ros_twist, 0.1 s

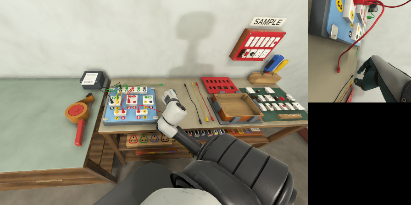R 350 -431 88, 5 -81 -58, 100 7 0, 6, tips 15 32 125, 15 62 125, 7 44 74, -10 40 66, -21 39 60. Base. Head -38 46. Camera 94 -53 578, 48 -42 -77, -61 -79 5

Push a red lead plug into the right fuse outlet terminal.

twist: {linear: {x: 0.001, y: 0.011, z: -0.047}, angular: {x: 0.00, y: 0.00, z: 0.04}}
gripper: {position: 0.006}
thumb: {thumb_x: 0.000, thumb_y: 0.000, thumb_z: 0.000}
index: {index_x: 0.000, index_y: 0.000, index_z: 0.000}
middle: {middle_x: 0.000, middle_y: 0.000, middle_z: 0.000}
ring: {ring_x: 0.000, ring_y: 0.000, ring_z: 0.000}
little: {little_x: 0.000, little_y: 0.000, little_z: 0.000}
cmd_vel: {linear: {x: 0.000, y: 0.000}, angular: {z: 0.00}}
head: {pan: 0.00, tilt: 0.00}
